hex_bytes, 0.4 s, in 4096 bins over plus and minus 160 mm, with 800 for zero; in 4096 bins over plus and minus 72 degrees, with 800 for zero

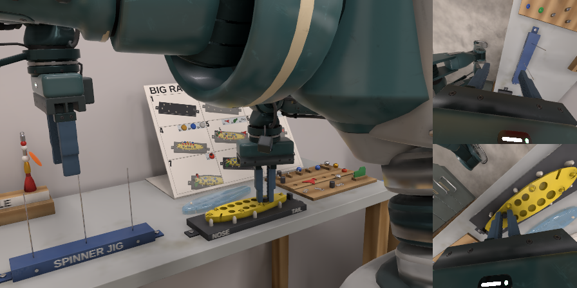R 94 298 770, 0 100 0, -99 0 -12, 12. L -216 140 520, 0 100 0, -53 0 85, 63. Base. Camera 341, -1 23 97, 100 3 0

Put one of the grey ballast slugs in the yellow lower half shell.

800800804800800800C1B8008008008008008006D3800800800
